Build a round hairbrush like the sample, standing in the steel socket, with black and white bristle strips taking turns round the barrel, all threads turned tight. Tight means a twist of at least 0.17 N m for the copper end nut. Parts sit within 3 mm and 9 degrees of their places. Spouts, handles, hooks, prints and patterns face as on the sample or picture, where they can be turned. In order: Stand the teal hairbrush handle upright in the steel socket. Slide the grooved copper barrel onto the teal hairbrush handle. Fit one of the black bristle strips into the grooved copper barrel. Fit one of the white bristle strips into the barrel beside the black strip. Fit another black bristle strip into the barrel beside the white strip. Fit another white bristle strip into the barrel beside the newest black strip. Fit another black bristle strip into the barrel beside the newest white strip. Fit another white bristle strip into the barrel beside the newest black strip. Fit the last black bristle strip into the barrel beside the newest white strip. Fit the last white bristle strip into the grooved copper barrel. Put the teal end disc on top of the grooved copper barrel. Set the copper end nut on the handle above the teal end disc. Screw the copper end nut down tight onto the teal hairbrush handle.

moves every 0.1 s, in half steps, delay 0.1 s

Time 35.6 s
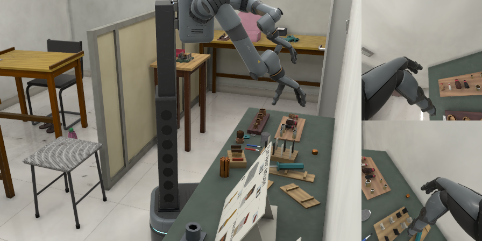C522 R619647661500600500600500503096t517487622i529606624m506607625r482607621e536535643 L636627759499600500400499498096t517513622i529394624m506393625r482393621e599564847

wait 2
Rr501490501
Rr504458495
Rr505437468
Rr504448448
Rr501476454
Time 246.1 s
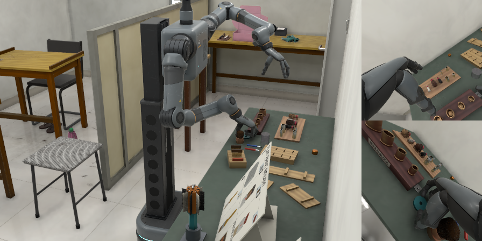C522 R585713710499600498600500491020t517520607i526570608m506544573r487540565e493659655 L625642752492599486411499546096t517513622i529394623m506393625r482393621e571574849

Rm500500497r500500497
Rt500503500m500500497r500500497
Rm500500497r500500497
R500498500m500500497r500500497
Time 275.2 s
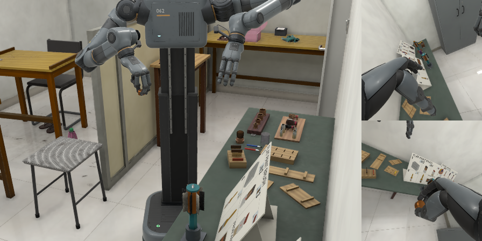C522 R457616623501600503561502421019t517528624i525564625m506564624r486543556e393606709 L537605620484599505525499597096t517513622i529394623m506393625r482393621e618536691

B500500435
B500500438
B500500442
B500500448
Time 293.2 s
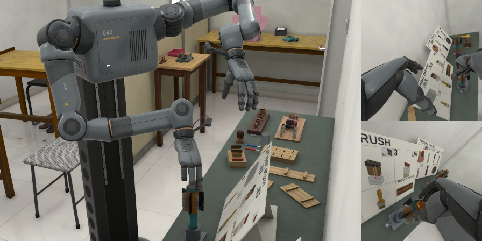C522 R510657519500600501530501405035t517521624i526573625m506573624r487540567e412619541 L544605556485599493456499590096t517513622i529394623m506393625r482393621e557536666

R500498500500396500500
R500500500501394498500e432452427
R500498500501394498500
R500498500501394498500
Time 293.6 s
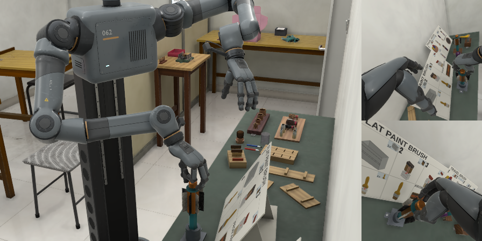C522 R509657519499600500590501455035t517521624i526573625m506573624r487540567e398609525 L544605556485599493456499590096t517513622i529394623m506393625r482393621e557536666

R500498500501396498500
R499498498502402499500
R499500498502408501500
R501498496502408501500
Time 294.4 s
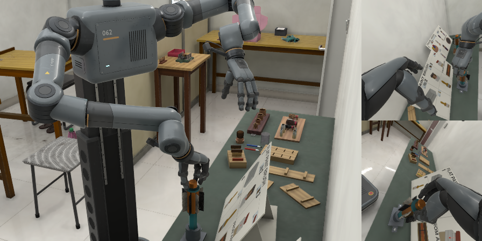C522 R509657518500600499551501586035t517521624i526573625m506573624r487540567e415584507 L544605556485599493455499590096t517513622i529394623m506393625r482393621e557536666

R501498502502394501500
R501498502502392501500
R501498502499394502500
R501498502499394502500
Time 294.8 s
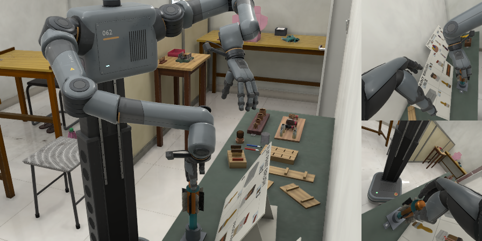C522 R509657518501600500473500596035t517521624i526573625m506573624r487540567e438582514 L544605556485599493455499590096t517513622i529394623m506393625r482393621e557536666

R500498500498392501500e588476548
R500500500498392501500
R500498500498394501500
R501498502498402501500e532478518
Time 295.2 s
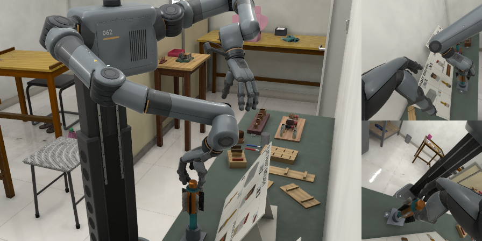C522 R509657518501600501412500547035t517521624i526573625m506573624r487540567e452579523 L544605556485599493456499590096t517513622i529394623m506393625r482393621e557536666

R502498501498416501500
R498498499499438502500e509480499
R498500501499458502500
R500500500500476500500
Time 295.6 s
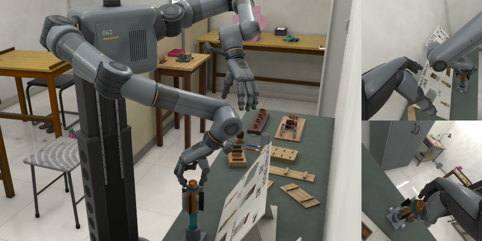C522 R509657518500600501400500503035t517521624i526573625m506573624r487540567e454575523 L544605556485599493456499590096t517513622i529394623m506393625r482393621e557536666

hold
hold
Rt500503500i500498500m500498500
R501498498498502499500t500505500i500495500m500495500
Rt500505500
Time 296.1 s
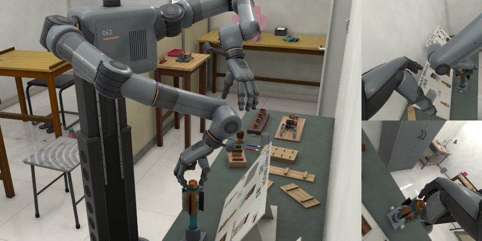C522 R509657518500600500400500496031t517523624i526571625m506571625r487540567e454574522 L544605556485599493456499590096t517513622i529394623m506393625r482393621e557536666

R499498498t500505500i500495500m500495500
Rt500504500i499495500m500495500
R500500500500502500500t500504500i500495500m500495500
R500500500500514500500t500499500i499494500m500498500
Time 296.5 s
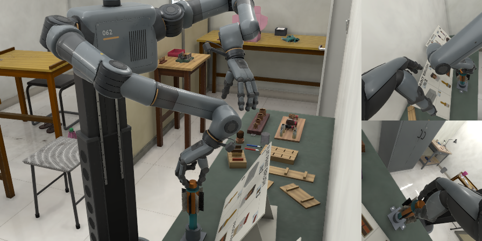C522 R509657518500600500400500497022t517527624i525565625m506565625r487540567e454574522 L544605556485599493456499590096t517513622i529394623m506393625r482393621e557536666

R500500500500532500500t500504499i500498499
R500500500500554500500t501510498i500497499m500497499r500500498
R498502501500572500500t501514497i500497499m500496498r500500497
R498500501500588500500t501511497i500496499e486506490
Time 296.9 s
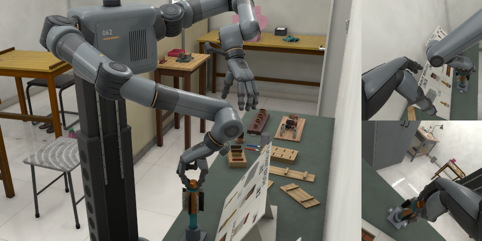C522 R509657518500600499406500535020t517528624i525565625m506565625r487540565e454576523 L544605556485599493456499590096t517513622i529394623m506393625r482393621e557536666

R498500499502600501500t501511497i500495498m500495498r500500497
R498500499502604499500t502511497i500494498m500494498r500500497
R498500501501606498500t502512497e428510447
R498500501500606500500r500500497
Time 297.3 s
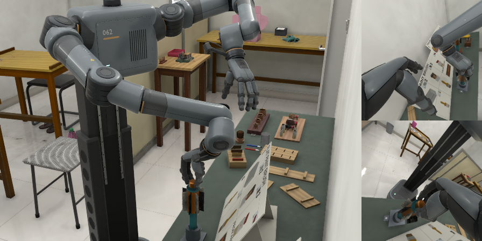C522 R509657518500600499459501591019t517529623i525564624m506565625r487540561e443578515 L544605556485599493456499590096t517513622i529394623m506393625r482393621e557536666

R499500502500604500500
R499500502501604498500r500501497e396506456
R499500502501606498500
R499500502501604498500
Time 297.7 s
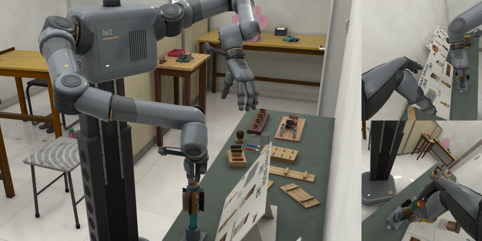C522 R509657518499600499528501596019t517529623i525565624m506565625r487541559e427579508 L544605556485599493456499590096t517513622i529394623m506393625r482393621e557536666

R500502500501600498500r500501499
R499502502501590498500
R499500504501582498500e437514502
R501500504499580498500r500501499
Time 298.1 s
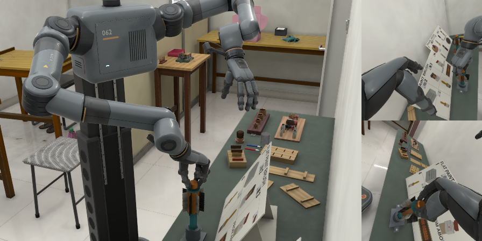C522 R509657518499600500589501547019t517529623i525564624m506565625r487542557e405580504 L544605556485599493456499590096t517513622i529394623m506393625r482393621e557536666

R501500504499580498500e450560529
R501500504499582498500
R501500502498590499500
R501500502498600499500
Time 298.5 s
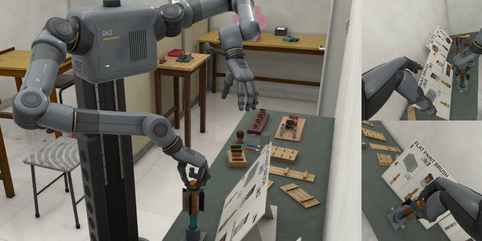C522 R509657519499600501599501484019t517529623i525564624m506565625r486543557e397595513 L544605556485599493456499590096t517513622i529394623m506393625r482393621e557536666

R502500501498606499500
R502500501498606499500
R502500501498606501500e563560569
R502500501498608501500
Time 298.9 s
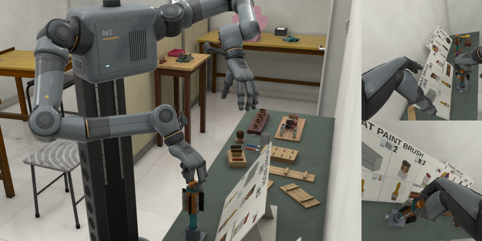C522 R510657519500600502557501418019t517529623i525564624m506565625r486543557e405612528 L544605556485599493456499590096t517513622i529394623m506393625r482393621e557536666

R501500502498600501500
R501500502498586501500e577516549
R499500502498566501500
R499500502498546501500e546498522
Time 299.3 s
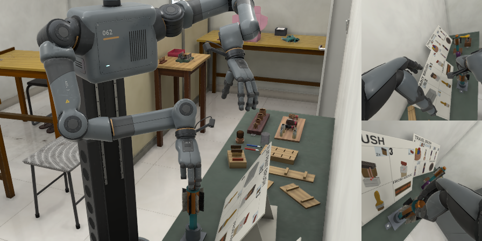C522 R510657519501600500495500400019t517529623i525564624m506565625r486543557e420617539 L544605556485599493456499590096t517513622i529394623m506393625r482393621e557536666

R499500502499528502500
hold
hold
hold
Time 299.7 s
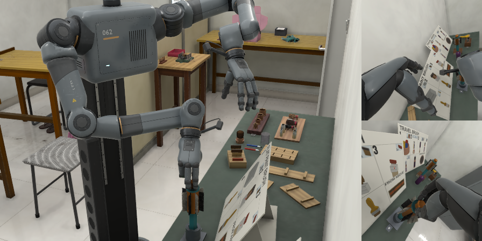C522 R510657519500600500483500401019t517529623i525564624m506565625r486543557e424616541 L544605556485599493456499590096t517513622i529394623m506393625r482393621e557536666

Rt502508498i500496499m500496498
Rt500502500i500499500m500499500
Rt500499500i500501500m500501500
Rt500499500i500502500m500502500
Rt500498500i500502500m500502500
Rt500498500i500503500m500503500
Rt500494500i501506500m500506500r500499502
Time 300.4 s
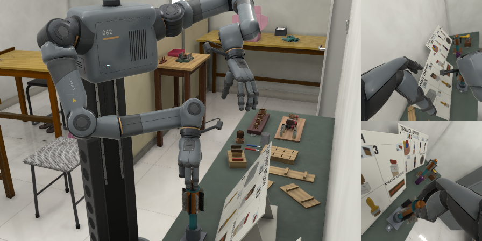C522 R510657519500600500483500401024t517526624i525567625m506567625r486543557e424616541 L544605556485599493456499590096t517513622i529394623m506393625r482393621e557536666

Rr500498506
Rr500497507
Rr500499506
Rr500500504
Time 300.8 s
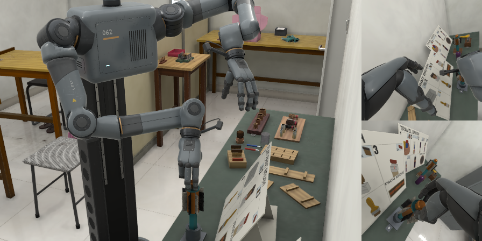C522 R510657519500600500483500401035t517521624i526572625m506573625r487540563e424616541 L544605556485599493456499590096t517513622i529394623m506393625r482393621e557536666

Rr500500503
hold
R500498500
R500498500500496500500
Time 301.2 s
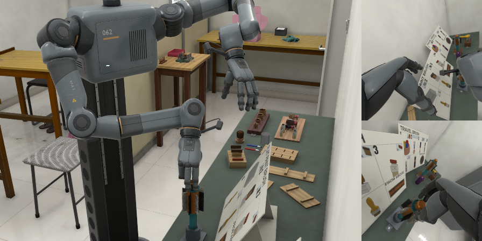C522 R510657519500600500483500401035t517521624i526573625m506573625r487540566e424616541 L544605556485599493456499590096t517513622i529394623m506393625r482393621e557536666

R500498500500482500500
R498500499500464500500
R498500499500444500500
R498500499500424500500e435482447
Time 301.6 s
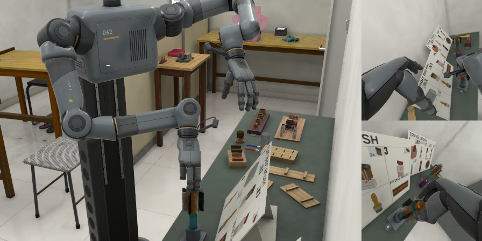C522 R510657519500600500510500400036t517521624i526573625m506573625r487540566e417616536 L544605556485599493456499590096t517513622i529394623m506393625r482393621e557536666

R498498499500408500500
R498498499500398500500
R499500502501396498500e431446433
R499500502501394498500
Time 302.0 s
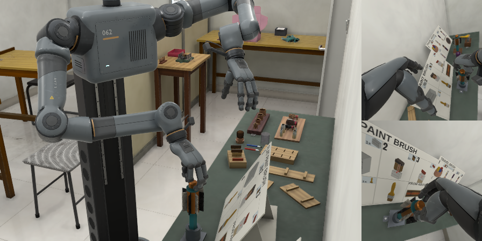C522 R510657519499600499568500426036t517521624i526573625m506573625r487540566e405610526 L544605556485599493456499590096t517513622i529394623m506393625r482393621e557536666

R500498500502394501500
R501498498502396501500
R501498498502406499500
R499498498502414499500
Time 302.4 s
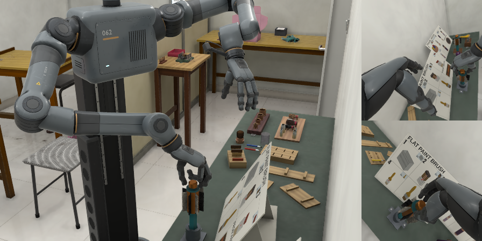C522 R509657519499600499600501505036t517521624i526573625m506573625r487540566e399589509 L544605556485599493456499590096t517513622i529394623m506393625r482393621e557536666

R499498496500420500500
R502498494500424500500
R502498499502424501500
R502498501502416501500
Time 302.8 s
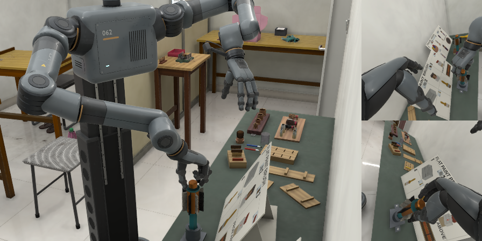C522 R509658518500600499580501559036t517521624i526573625m506573625r487540566e409576503 L544605556485599493455499590096t517513622i529394623m506393625r482393621e557536666

R502496501502404501500
R501496502501398502500
R501498502501396502500
R501498502499394502500e607496539
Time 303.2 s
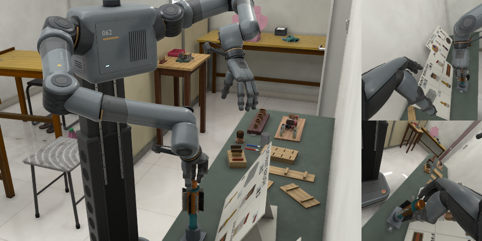C522 R509657518500600499528501596036t517521624i526573625m506573625r487540566e421578506 L544605556485599493456499590096t517513622i529394623m506393625r482393621e557536666

R499498502499392502500
R500498500499392502500
R500498500499394502500
R500498500499392502500e570486551
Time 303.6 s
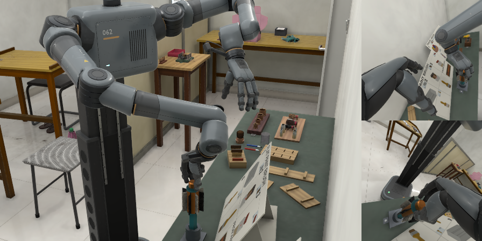C522 R509657518501600501441500581036t517521624i526573625m506573625r487540566e447578518 L544605556485599493455499590096t517513622i529394623m506393625r482393621e557536666

R500498500498394501500
R501496498498402501500
R500498500498412501500
R500500500498432501500e510486503
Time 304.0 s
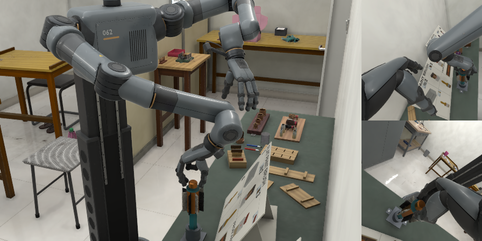C522 R509657518500600501402500519036t517521624i526573625m506573625r487540566e454575523 L544605556485599493456499590096t517513622i529394623m506393625r482393621e557536666

R500498500498452501500
R500498500498472501500
hold
R500500500500500500500
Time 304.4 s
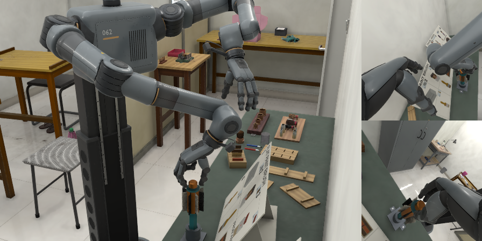C522 R509657518500600500400500496036t517521624i526573625m506573625r487540566e454573523 L544605556485599493456499590096t517513622i529394623m506393625r482393621e557536666

hold
Rt500502500i500499500m500499500
Rt500505500i500495500m500495500
Rt500505500
Rt500505500i500495500m500495500
Rt500504500i500495500m500495500
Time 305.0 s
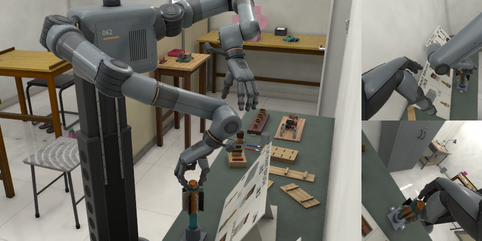C522 R509657518500600500400500496027t517525624i525568625m506569625r487540566e454573523 L544605556485599493456499590096t517513622i529394623m506393625r482393621e557536666

Rt500504500i500495500m500495500
Rt500499500i500495500m500495500
Rt500504499i500499499m500499499
Rt501510497i500498498m500498498r500501498
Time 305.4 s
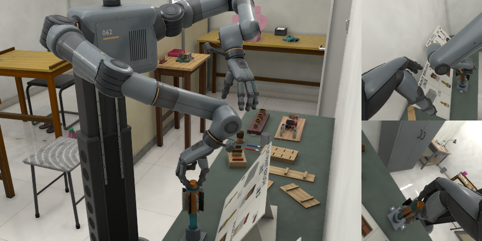C522 R509657518500600500400500496022t517525624i525564625m506564625r487540566e454573523 L544605556485599493456499590096t517513622i529394623m506393625r482393621e557536666

Rt501516496i500496499m500496498r500500497
Rt501514497i500495499
R500498500t501512497i500494499m500494498r500500497
Ri499493498m500493497r500500497
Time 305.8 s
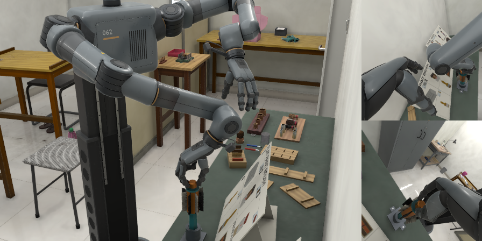C522 R509657518500600500400500496020t517529623i525565625m506566625r487540563e455573523 L544605556485599493456499590096t517513622i529394623m506393625r482393621e557536666

hold
Rr500500497
R500498500500510500500
R500498500500526500500
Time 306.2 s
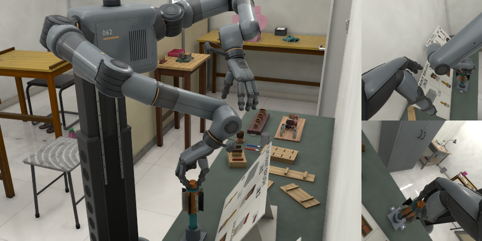C522 R509657518500600500400500499020t517528623i525565624m506565624r487540560e455574523 L544605556485599493456499590096t517513622i529394623m506393625r482393621e557536666

R498500501500546500500m500494498r500501498
R498500501501566498500
R498500501501584498500
R498500499500598500500r500501499e477506480
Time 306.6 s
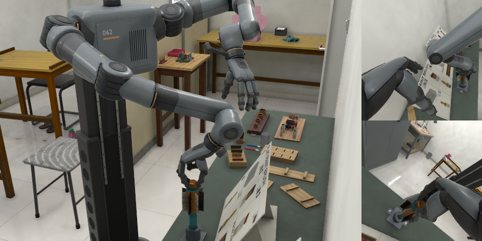C522 R509657518500600499411501546020t517528623i525565624m506565624r487541558e453576523 L544605556485599493456499590096t517513622i529394623m506393625r482393621e557536666

R498500499502604501500
R499500502502604499500
R499500502501606498500e419506444
R498500501500606500500
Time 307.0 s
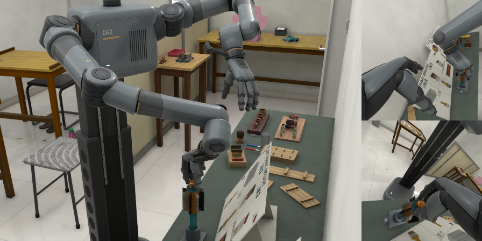C522 R509657518500600499471501596020t517528623i525564624m506565624r487542557e440578513 L544605556485599493456499590096t517513622i529394623m506393625r482393621e557536666

R498500501502606499500
R499500502501608498500e391504460
R499500502501604498500
R499502502501602498500e411484475
